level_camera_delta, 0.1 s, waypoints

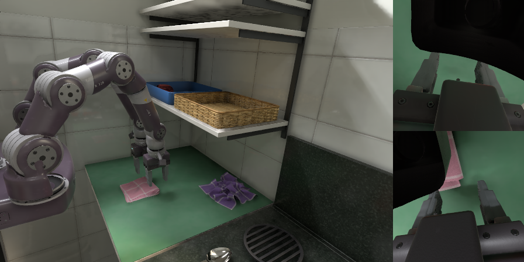R -129 513 847, 3 99 10, 83 -8 56, 58. L -199 511 938, 5 100 4, -83 6 -56, 58. Base. Camera 1415, 2 33 95, 100 -6 0

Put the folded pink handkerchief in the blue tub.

R502501501500500501500 L501501501 B500500500
